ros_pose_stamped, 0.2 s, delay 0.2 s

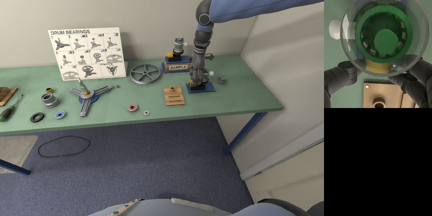R 795 -194 69, 0 0 -100, -99 -10 0, 34, tips 0 -29 176, 15 28 177, -15 27 177. Base. Camera 134 -5 604, 64 0 -77, 0 -100 0
pose: {position: {x: 0.7947, y: -0.1937, z: 0.0691}, orientation: {x: -0.743, y: 0.670, z: 0.003, w: 0.000}}
gripper: {position: 0.0345}
thumb: {thumb_x: 0.0000, thumb_y: -0.0295, thumb_z: 0.1758}
index: {index_x: 0.0152, index_y: 0.0279, index_z: 0.1772}
middle: {middle_x: -0.0152, middle_y: 0.0271, middle_z: 0.1770}
base: {forward: 0.0000, left: 0.0000, turn_left: 0.000}

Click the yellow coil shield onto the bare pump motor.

pose: {position: {x: 0.7944, y: -0.1936, z: 0.0713}, orientation: {x: -0.743, y: 0.670, z: 0.002, w: 0.001}}
gripper: {position: 0.0396}
thumb: {thumb_x: 0.0000, thumb_y: -0.0317, thumb_z: 0.1771}
index: {index_x: 0.0152, index_y: 0.0304, index_z: 0.1788}
middle: {middle_x: -0.0152, middle_y: 0.0307, middle_z: 0.1786}
base: {forward: 0.0000, left: 0.0001, turn_left: 0.000}
